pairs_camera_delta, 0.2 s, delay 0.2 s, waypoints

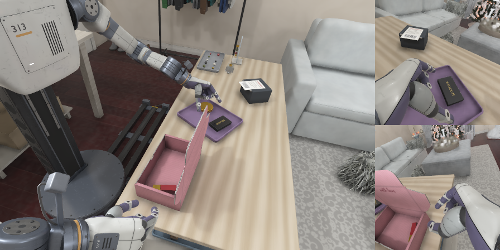R -97 183 470, 21 -4 98, 95 25 -19, 18, tips 15 24 125, 15 70 126, 6 44 74, -10 40 66, -21 39 60. L 94 -88 912, 36 93 10, -81 36 -46, 70, tips 15 11 123, 15 -105 124, 6 -43 74, -10 -41 66, -22 -39 59. Base. Camera 638, 6 -73 -68

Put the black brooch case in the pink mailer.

R: position x=+0 y=-1 z=+0 rotation rx=-0.1 ry=+0.0 rz=+0.2 grip=-1 thumb thumb_x=+0 thumb_y=+1 thumb_z=+0 index index_x=+0 index_y=+0 index_z=+0 middle middle_x=+0 middle_y=+0 middle_z=+0 ring ring_x=+0 ring_y=+0 ring_z=+0 little little_x=+0 little_y=+0 little_z=+0 | L: position x=+15 y=-8 z=+16 rotation rx=-0.2 ry=-0.5 rz=-0.9 grip=-1 thumb thumb_x=+0 thumb_y=+0 thumb_z=+0 index index_x=+0 index_y=+1 index_z=+0 middle middle_x=+0 middle_y=+0 middle_z=-1 ring ring_x=+0 ring_y=+0 ring_z=-1 little little_x=+0 little_y=+0 little_z=+0 | base forward=+0 left=+0 turn_left=+0.0
